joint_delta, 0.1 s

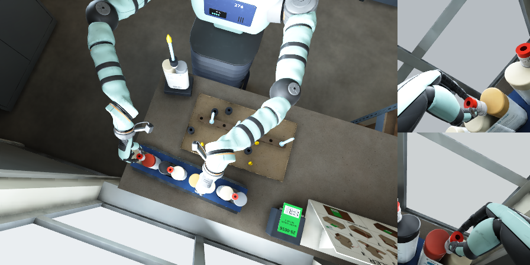R joints 107 48 -99 67 102 -52 81, 706 -142 246, 6 31 -95, 98 -22 -1, 11, tips 13 21 104, 13 51 106, 5 37 56. L joints 93 28 -56 46 81 -82 55, 725 102 245, 0 1 -100, -100 8 0, 9, tips 13 -24 104, 13 -53 106, 6 -38 52. Torso joints 230. Base. Camera 721 90 1061, -20 -7 -98, -31 95 0

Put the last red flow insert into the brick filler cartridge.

R500500500499500499499502t500498500i500502500m500500500 L501498499498498499506502t501502500i500499500m500500500 B500500500
